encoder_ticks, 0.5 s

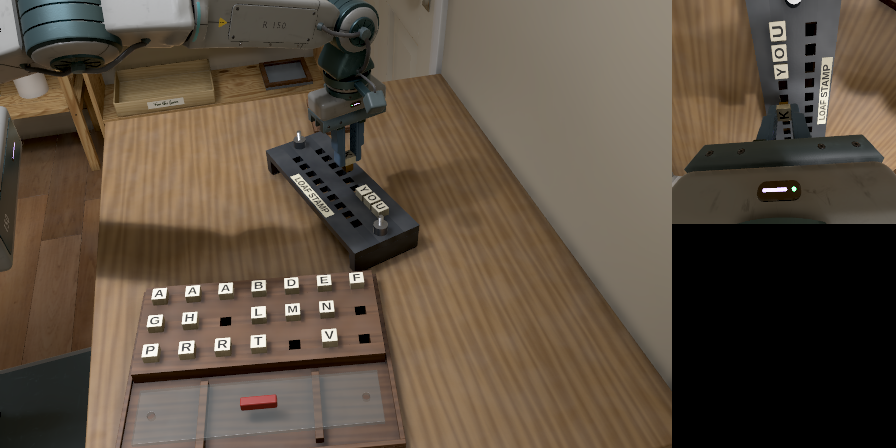R joints -145 -66 -126 64 -51 73 92, 703 -125 97, -1 0 -100, -98 -22 1, 19. Torso joints 557. Camera 448 -896 697, 21 70 -68, 95 -31 -2
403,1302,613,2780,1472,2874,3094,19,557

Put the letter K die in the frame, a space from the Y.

404,1294,610,2780,1468,2867,3091,9,557
